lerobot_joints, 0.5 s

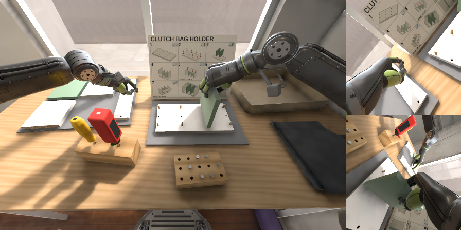R joints 90 54 -71 106 105 -63 -47, 486 -137 155, 39 6 -92, -4 100 5, 11, tips 13 31 124, 23 57 125, 6 57 125, -10 44 56, -22 42 51. L joints 107 53 -105 104 79 -55 36, 540 205 85, 0 0 -100, -94 34 0, 0, tips 33 -78 95, 29 -110 121, 5 -40 64, -10 -37 59, -22 -37 55. Torso joints 283. Base. Head 0 47. Camera 102 0 451, 68 0 -73, 0 -100 0
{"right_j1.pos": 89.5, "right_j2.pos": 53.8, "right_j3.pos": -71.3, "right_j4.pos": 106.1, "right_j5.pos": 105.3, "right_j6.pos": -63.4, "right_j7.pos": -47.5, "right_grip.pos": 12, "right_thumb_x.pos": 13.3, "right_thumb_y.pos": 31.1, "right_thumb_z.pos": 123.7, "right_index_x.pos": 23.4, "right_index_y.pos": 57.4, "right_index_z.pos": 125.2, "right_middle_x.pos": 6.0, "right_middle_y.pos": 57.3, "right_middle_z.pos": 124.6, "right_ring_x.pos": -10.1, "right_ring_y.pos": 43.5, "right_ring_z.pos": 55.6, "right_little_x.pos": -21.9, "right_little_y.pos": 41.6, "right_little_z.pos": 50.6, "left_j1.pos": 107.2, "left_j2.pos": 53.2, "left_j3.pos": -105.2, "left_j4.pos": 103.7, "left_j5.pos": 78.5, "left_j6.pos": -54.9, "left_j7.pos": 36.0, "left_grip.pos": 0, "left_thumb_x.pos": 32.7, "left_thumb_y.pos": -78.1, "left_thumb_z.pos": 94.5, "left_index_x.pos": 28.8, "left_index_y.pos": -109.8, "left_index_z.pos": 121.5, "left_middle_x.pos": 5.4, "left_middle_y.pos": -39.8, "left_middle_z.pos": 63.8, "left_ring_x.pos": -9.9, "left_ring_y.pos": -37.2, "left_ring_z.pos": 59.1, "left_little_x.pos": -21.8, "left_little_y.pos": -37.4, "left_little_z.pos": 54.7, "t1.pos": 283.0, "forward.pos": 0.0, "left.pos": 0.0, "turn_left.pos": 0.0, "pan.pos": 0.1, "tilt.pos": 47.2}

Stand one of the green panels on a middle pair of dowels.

{"right_j1.pos": 87.9, "right_j2.pos": 54.1, "right_j3.pos": -71.8, "right_j4.pos": 106.6, "right_j5.pos": 104.4, "right_j6.pos": -62.3, "right_j7.pos": -48.0, "right_grip.pos": 0, "right_thumb_x.pos": 14.7, "right_thumb_y.pos": 45.2, "right_thumb_z.pos": 119.0, "right_index_x.pos": 22.7, "right_index_y.pos": 50.5, "right_index_z.pos": 123.3, "right_middle_x.pos": 5.5, "right_middle_y.pos": 50.5, "right_middle_z.pos": 121.7, "right_ring_x.pos": -10.2, "right_ring_y.pos": 43.7, "right_ring_z.pos": 55.4, "right_little_x.pos": -21.2, "right_little_y.pos": 40.8, "right_little_z.pos": 51.3, "left_j1.pos": 107.1, "left_j2.pos": 53.0, "left_j3.pos": -105.2, "left_j4.pos": 103.4, "left_j5.pos": 78.6, "left_j6.pos": -54.8, "left_j7.pos": 35.9, "left_grip.pos": 0, "left_thumb_x.pos": 32.6, "left_thumb_y.pos": -78.5, "left_thumb_z.pos": 94.4, "left_index_x.pos": 28.5, "left_index_y.pos": -110.2, "left_index_z.pos": 121.2, "left_middle_x.pos": 5.4, "left_middle_y.pos": -39.9, "left_middle_z.pos": 63.7, "left_ring_x.pos": -9.5, "left_ring_y.pos": -37.7, "left_ring_z.pos": 59.5, "left_little_x.pos": -21.6, "left_little_y.pos": -37.3, "left_little_z.pos": 54.7, "t1.pos": 282.8, "forward.pos": 0.0, "left.pos": 0.0, "turn_left.pos": 0.0, "pan.pos": -0.1, "tilt.pos": 47.1}
